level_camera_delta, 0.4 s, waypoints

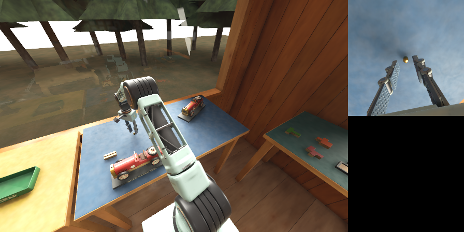R -298 633 577, 0 100 1, -95 0 31, 36. Base. Camera 677, 0 65 76, 100 0 0

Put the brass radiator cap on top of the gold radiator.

R500518499500500500500
